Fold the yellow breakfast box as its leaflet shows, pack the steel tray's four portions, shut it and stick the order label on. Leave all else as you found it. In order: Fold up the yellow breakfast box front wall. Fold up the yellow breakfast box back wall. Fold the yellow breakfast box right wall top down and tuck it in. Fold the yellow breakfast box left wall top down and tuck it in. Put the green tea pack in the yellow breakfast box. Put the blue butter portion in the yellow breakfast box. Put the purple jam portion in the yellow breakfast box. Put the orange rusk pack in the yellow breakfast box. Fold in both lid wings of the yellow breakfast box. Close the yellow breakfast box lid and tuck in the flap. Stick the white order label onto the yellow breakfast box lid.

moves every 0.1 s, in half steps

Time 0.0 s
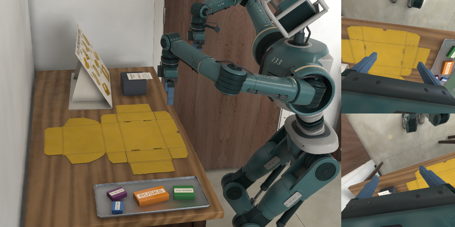C528 R537692754500600500508500400110e594632802 L507697660500600500509500400110e554652602

hold
R500494500 L500494500
R500482500e500482500 L500482500e500482500
R500464500e500464500 L500464500e500464500
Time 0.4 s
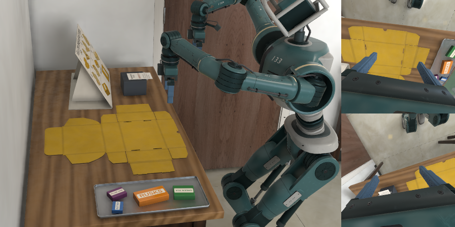C528 R537691754500600500508500400110e594630802 L507695660500600500509500400110e554651602

R500452500e500454500 L500452500e500454500
R500448500e501454499 L500448500e501452501
R500456500e501458499 L500454500e500456500
R500460500e500460500 L500460500e500460500
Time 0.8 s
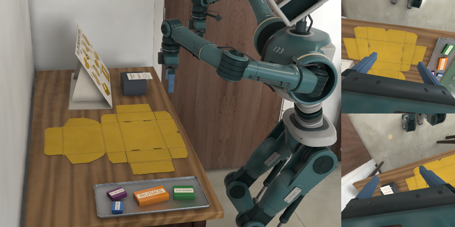C528 R537680754500600500508500400110e595620802 L507685660500600500509500400110e554641602

R500468500e499462501 L500470500e499466499
R500484500e497474503 L500484500e500476497
hold
hold
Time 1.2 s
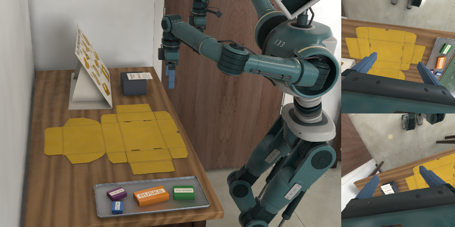C528 R537676754500600500508500400110e594615802 L507681660500600500509500400110e554636602

hold
hold
R500498500
B507501497
B521502492
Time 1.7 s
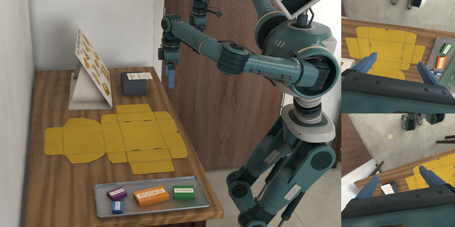C528 R537676754500600500508500400110e594615802 L507681660500600500509500400110e553636602

B532502487
B533502487
B522502491
hold
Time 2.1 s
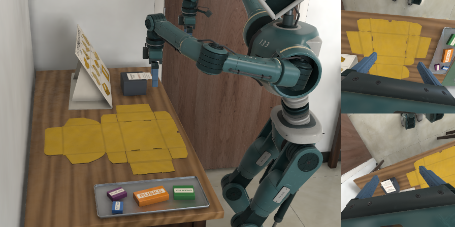C528 R525676756500600500505500400110e586615801 L492681662501600500505500400110e538636602

hold
hold
hold
hold
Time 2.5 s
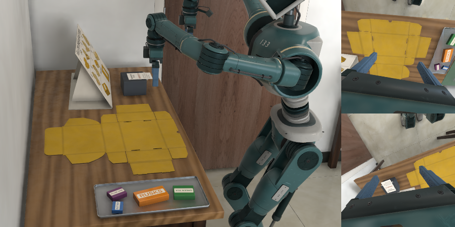C528 R526676756500600500505500400110e586615801 L494681662500600500505500400110e538636602

hold
hold
hold
R497500497496504501500
